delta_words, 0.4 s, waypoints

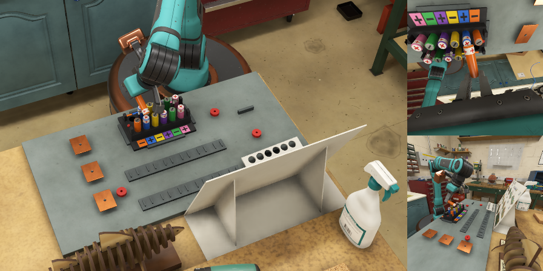R -121 1257 1192, -30 87 40, -81 -1 -58, 18. Base. Camera 1411, 4 77 64, 100 -5 0

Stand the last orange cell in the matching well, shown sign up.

R left 41 down 19 away 18 tipaway 20 ccw 10 tipleft 16 close 2 B500500500
